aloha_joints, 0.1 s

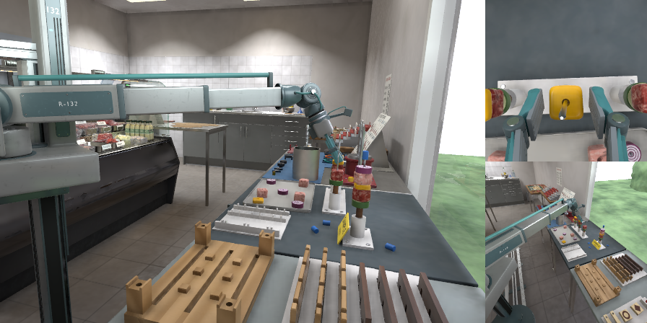R joints -63 93 213 213 -17 -68 -144, 554 844 973, 43 25 -87, 50 -87 0, 47. Torso joints 632. Base. Camera 1110 -117 1167, -71 67 -20, 68 73 3
[-1.095, 1.626, 0.213, 0.213, -0.295, -1.188, -2.522, 0.49, 0.632, 0.000, 0.000, 0.000]

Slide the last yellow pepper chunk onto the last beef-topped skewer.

[-1.110, 1.629, 0.204, 0.204, -0.301, -1.195, -2.508, 0.46, 0.632, 0.000, 0.000, 0.000]
